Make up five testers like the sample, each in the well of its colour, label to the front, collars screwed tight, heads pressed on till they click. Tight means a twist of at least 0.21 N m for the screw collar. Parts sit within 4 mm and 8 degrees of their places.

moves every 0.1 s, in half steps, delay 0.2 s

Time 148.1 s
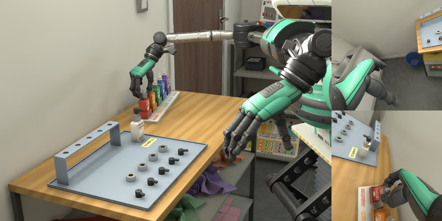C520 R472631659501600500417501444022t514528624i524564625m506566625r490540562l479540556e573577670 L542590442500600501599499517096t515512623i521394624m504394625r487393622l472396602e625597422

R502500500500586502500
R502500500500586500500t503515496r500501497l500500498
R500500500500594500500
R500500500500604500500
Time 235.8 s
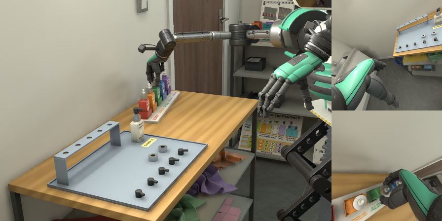C520 R482629695501600500445500583033t516523624i524571625m507571625r490542558l478541552e572585708 L568590496500600501598499518096t515512623i521394624m504394625r487393622l472396602e651597476

R500498500498394502500r500500504l500500503e556480537
R500498502498400502500r500500504l500500502
R499498504498404502500l500500502
R497498504498408502500r500500502
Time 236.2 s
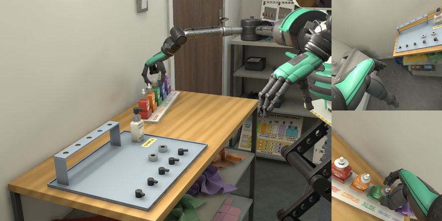C520 R482629695501600501402501518037t515520624i524573625m507573625r490540563l479540557e585582718 L568590496500600501598499518096t515512623i521394624m504394625r487393622l472396602e651597476

R497498504498408502500
R498498502498406502500r500500501l500500501
R498500502498404500500
R498502502498410500500
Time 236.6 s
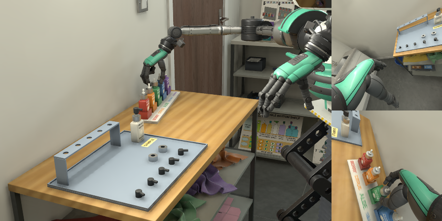C520 R482629696500600501412501452037t515520624i524573625m507573625r490540565l479539559e586582719 L568590496500600501598500518096t515512623i521394624m504394625r487393622l472396602e651597476

R498500500498418500500
R498500500500426500500
R500498498500454500500
R502498498500482498500
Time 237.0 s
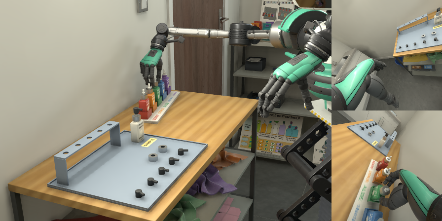C520 R481629696499600500458499409037t515520624i524573625m507573625r490540566l478539560e572585708 L568590496500600501598500518096t515512623i521394624m504394625r487393622l472396602e651597476

hold
hold
R500502500t500503500i500498500m500497500
R500502500t500505500i500496500m500495500
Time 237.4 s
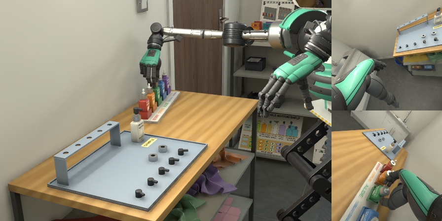C520 R481629696500600499472499404037t515520624i524573625m507573625r490540566l478539560e565584701 L568590496500600501598500518096t515512623i521394624m504394625r487393622l472396602e651597476

Ri500496500m500495500
Rt500504500i500496500m500495500
Rt500504500i500496500m500495500
Rt500504500i500496500m500495500
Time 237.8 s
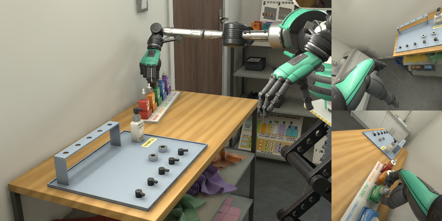C520 R481630696500600500472500404029t515525624i524569625m507569625r490540566l478539560e565584701 L568590496500600501598499518096t515512623i521394624m504394625r487393622l472396602e651597476

Rt500499500i500496500m500499500
R500500502502504500500i500495500
R500500502502526500500t500502500i499500500m500498499e534500537
R500500502500554500500t500509498i499499499m499496498r500500499l501500499
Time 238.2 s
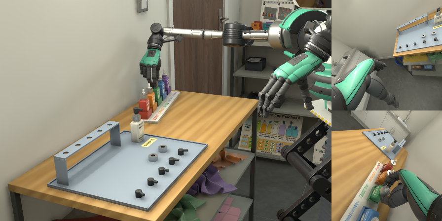C520 R481630696500600500472500404025t515525625i524565625m507566626r490540566l478539560e565584701 L568590496500600501598499518096t515512623i521394624m504394625r487393622l472396602e651597476

R502500502500580502500t501514497i499498499m499494498r500500497l501500497
R502500500500598502500t502517495i499494498m499492497
R502498498498600502500t502515496i499493498r500500497
R500498498498594502500m500491497r500500497l500500498
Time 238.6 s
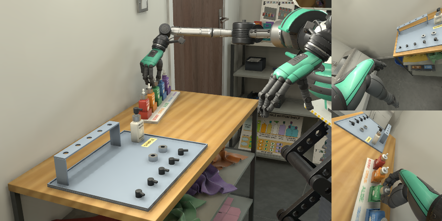C520 R481630696501600501433501426022t515528624i523565625m506566625r490540564l479539558e576584711 L568590496500600501598499518096t515512623i521394624m504394625r487393622l472396602e651597476

R500498498500592502500t502513497l500500498
R500498498500592502500r500500497l500500498
R500498498500594502500m500492497r500500497l500501498
R498498500502600500500e474500485
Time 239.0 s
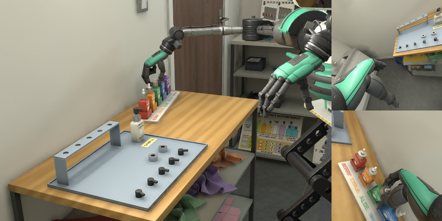C520 R482630696501600500401501486022t515528624i523565625m506565625r490540561l479540555e587582719 L568590496500600501598499518096t515512623i521394624m504394625r487393622l472396602e651597476

R498498500502608500500t502514496r500501498l500501498
R498498500502614500500
R498500500502614500500
R498498500502614500500r499501498l500501498
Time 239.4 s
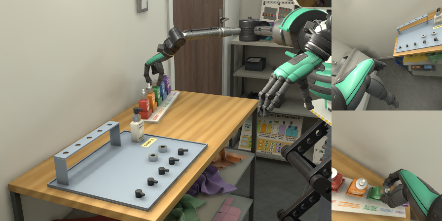C520 R482630696500600499418500557022t515528624i523565625m506565625r490540558l479541553e583582717 L568590496500600501598500518096t515512623i521394624m504394625r487393622l472396602e651597476

R500498500502614498500e419508420
R500498498500614498500
R500496498500606498500r500502499
R503498496500566498500
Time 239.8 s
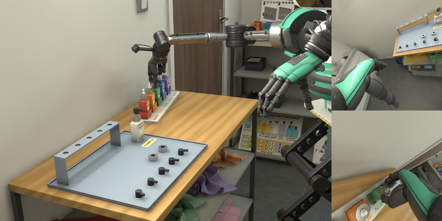C520 R481630696499600500486500599022t515528624i523565625m506565625r490541556l478542551e567585704 L568590496500600501598499518096t515512623i521394624m504394625r487393622l472396602e651597476

R505500497502526498500
R504498501t502512497i499494499m500493498
R502498500500500498500t502510498i499495499m500494498
hold
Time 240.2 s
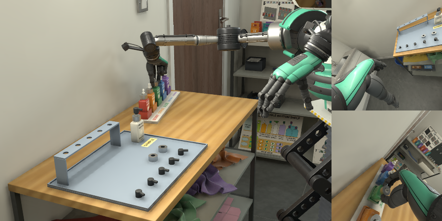C520 R481630695499600500527500596022t515528624i523565625m506565625r490543556l478542551e558586691 L568590496500600501598499518096t515512623i521394624m504394625r487393622l472396602e651597476

hold
hold
Rt501508498i500496499m500496498
R500498500500496500500t500503500i500499500m500499500
R500498500500476500500t500499500i500501500m500501500
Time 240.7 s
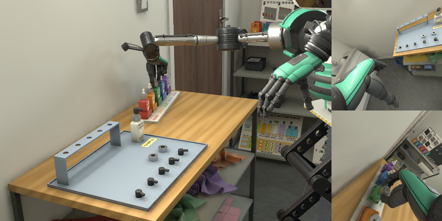C520 R481630695500600500526500597022t515527624i523565625m506565625r490543556l478542551e558586690 L568590496500600501598499518096t515512623i521394624m504394625r487393622l472396602e651597476

R500500500500452500500t500499500i500502500m500501500
R502500502498424500500t500498500i500502500m500502500e552492573
R502500502498400500500t500498500i500503500m500503500
R502498500498390500500t500495500i500506500m500506500r500499501l500499501
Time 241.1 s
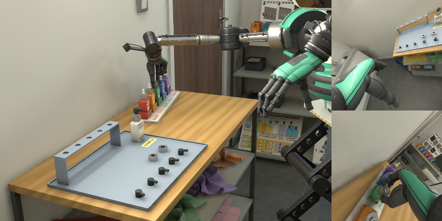C520 R481630695500600500509500600025t515526625i524566626m506566626r490543556l478542551e561586695 L568590496500600501598499518096t515512623i521394624m504394625r487393622l472396602e651597476

R502500498500388500500t500495500r500499502
R502500498498386500500t500497500i500504500r500498506l501498505
R502500500498386500500r500499505l501499504
R500498500498392502500r500499503l501498504
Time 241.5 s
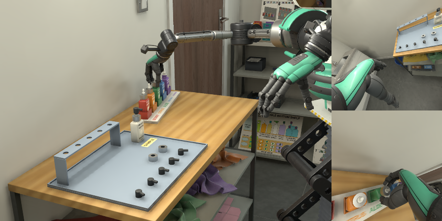C520 R481630696501600501437500578035t515522625i524571626m506572626r490542557l478541551e575584711 L568590496500600501598499518096t515512623i521394624m504394625r487393622l472396602e651597476

R500496500498400502500r500498503l501498503
R500496502498404502500r500498503
R499498504498408502500r500499503l500500502
R497498504498408502500e481500490
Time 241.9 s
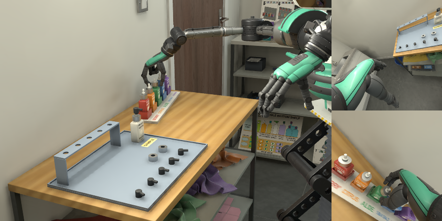C520 R482630695501600501400501510037t515520625i524573626m506573626r490540562l479539556e587582719 L568590496500600501598499518096t515512623i521394624m504394625r487393622l472396602e651597476

R498500502498406500500r500501501
R498498502498404500500r500501501l500501501
R498500500498408500500r500501501
R498500500498416500500
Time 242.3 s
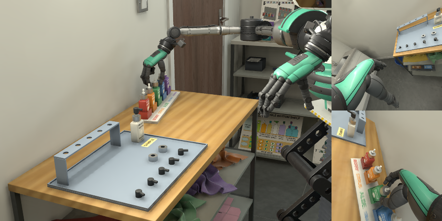C520 R482630696500600501417501445037t515520625i524573626m506573626r490539565l479538558e583582717 L568590496500600501598500518096t515512623i521394624m504394625r487393622l472396602e651597476

R500498498500426500500r500500501
R500498498500454500500
R500498498
hold
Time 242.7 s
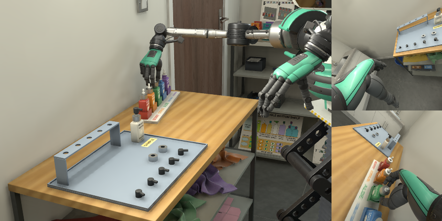C520 R481630696499600500465500406037t515520625i524573626m506573626r490540566l479539559e568584705 L568590496500600501598500518096t515512623i521394624m504394625r487393622l472396602e651597476

hold
hold
Rt500502500i500499500m500499500
R502500500t500506500i500494500m500494500
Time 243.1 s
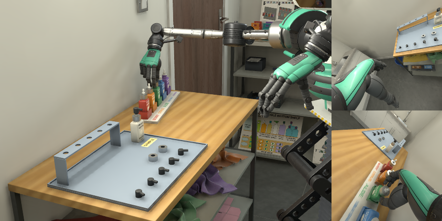C520 R481630696499600500472500404037t515520625i524573626m506573626r490540566l479539559e565584702 L568590496500600501598500518096t515512623i521394624m504394625r487393622l472396602e651597476

R502498502
R502498502t500506500i500494500m500494500
Rt500505500i500494500m500494500
Rt500501500i500494500m500494500
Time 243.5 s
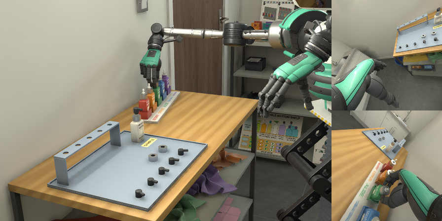C520 R481630696499600500471500404027t515526625i524568626m506568626r490540566l479539559e566584702 L568590496500600501598499518096t515512623i521394624m504394625r487393622l472396602e651597476

Rt500502499i500498499m500498499
Rt501508498i499497499m500497498r500500499
R502502502500504500500t501515496i499496498m500496497r500500497l500500497
R500500502500526500500t501517495i499493498m500494497l501500497
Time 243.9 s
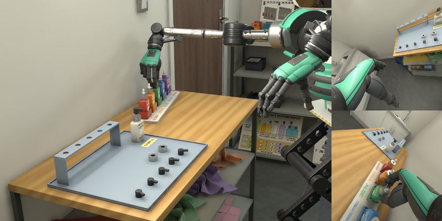C520 R481630696499600500471500404024t515525625i524565626m506564626r490540566l479539559e566584702 L568590496500600501598499518096t515512623i521394624m504394625r487393622l472396602e651597476

R500500500500554500500i499492498r500500497
R502500500500580500500t502515496m500493498r500500497l501501498
R502500500500596500500r500500497l501501498e586486565
R502500500500598502500r500500497l500500498
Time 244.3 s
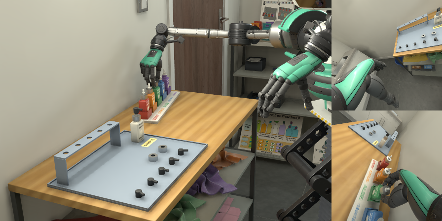C520 R481630696500600501447501415022t514528624i524565625m506565625r490540563l479539556e572585708 L568590496500600501598499518096t515512623i521394624m504394625r487393622l472396602e651597476

R502500498500594502500r500500497l500500498
R500500498500592502500
R500500498500592502500r500501497l500501498
R500500500500594502500
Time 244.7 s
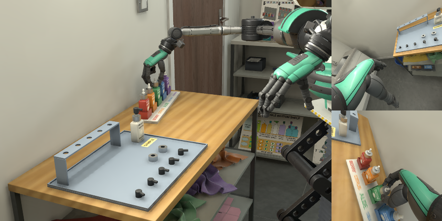C520 R482630696501600500405501470022t514528624i524565626m506565625r491540559l479540554e586582719 L568590496500600501598499518096t515512623i521394624m504394625r487393622l472396602e651597476

R498500500502600500500
R498500500502608498500t503514496r499501499l500501499e449506470
R498500500502612500500
R498498500502614500500
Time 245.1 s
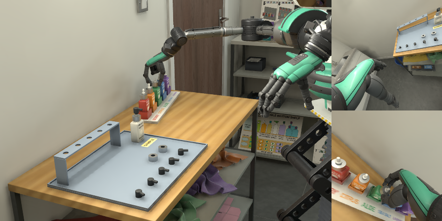C520 R482630696500600499408500539022t514528624i524565626m507565625r491541557l479541552e586582719 L568590496500600501598500518096t515512623i521394624m504394625r487393622l472396602e651597476

R498498500502614498500r500502499
R498498500502614498500
R500498500502614498500e421504408
R500498498502606498500
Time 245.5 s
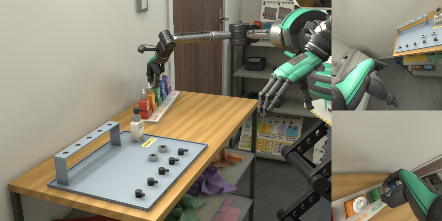C520 R481630696500600499466501594022t515528624i524565626m506565625r490542556l478542551e572585708 L568590496500600501598500518096t515512623i521394624m504394625r487393622l472396602e651597476

R502498498502568498500
hold
R502498500
hold
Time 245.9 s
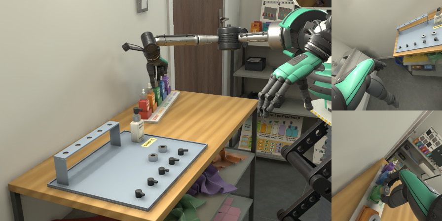C520 R482630696500600500526500597022t515528624i524565626m506565625r490543556l478542551e559585691 L568590496500600501598499518096t515512623i521394624m504394625r487393622l472396602e651597476

Rt502511497i499494498m500495498
Rt501504499i500498499m500498499
R500498500500496500500t500499500i500501500m500501500
R500498500500476500500t500499500i500501500
R500498500500452500500t500498500i500502500m500502500
